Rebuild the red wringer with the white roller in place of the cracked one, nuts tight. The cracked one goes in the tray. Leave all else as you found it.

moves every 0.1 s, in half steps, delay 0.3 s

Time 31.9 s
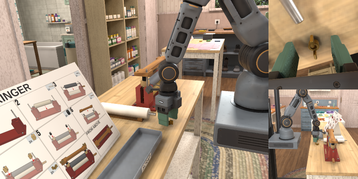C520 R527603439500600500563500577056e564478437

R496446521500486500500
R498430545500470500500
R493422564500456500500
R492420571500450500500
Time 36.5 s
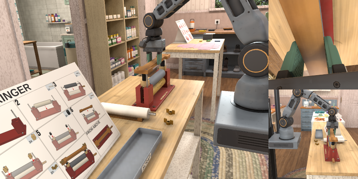C520 R521561512500600500409500541036e576477460

R430488555
R423512562
R430540555
R446572541
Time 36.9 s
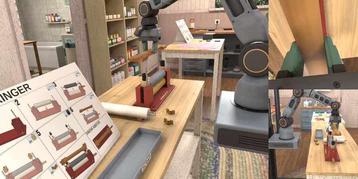C520 R515550517500600500409500541036e576477461

R463594529
R477602521
R483606516
R482608514500498500500
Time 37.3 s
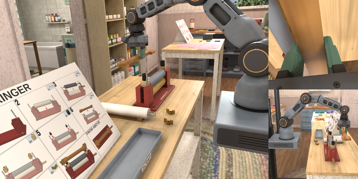C520 R501560527500600500409500541036e563490471

R482606514
R482606514
R488598512
R494582507
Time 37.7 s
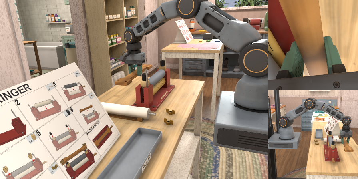C520 R497583530501600500409501540036e556501478

R499562503
R500540500
R500522500
hold
